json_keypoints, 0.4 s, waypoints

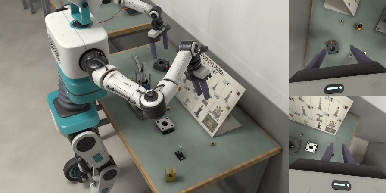R 465 -407 308, 31 -13 -94, 17 -97 19, 36. L 577 177 159, 13 -4 -99, -90 -43 -10, 104. Base. Camera -292 -1310 1278, 35 68 -65, 89 -45 1
{"right": {"points": [427.7, -391.1, 421.0, 460.8, -380.0, 302.8, 470.2, -434.4, 313.7]}, "left": {"points": [561.9, 182.1, 278.2, 522.0, 150.3, 153.2, 632.9, 204.0, 165.5]}, "base": [0.0, 0.0, 0.000]}

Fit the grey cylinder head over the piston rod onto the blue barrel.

{"right": {"points": [427.7, -391.3, 421.0, 460.7, -380.2, 302.8, 470.1, -434.6, 313.7]}, "left": {"points": [615.5, 220.9, 186.5, 562.1, 189.1, 66.6, 669.0, 251.6, 66.3]}, "base": [-0.1, 0.0, 0.000]}
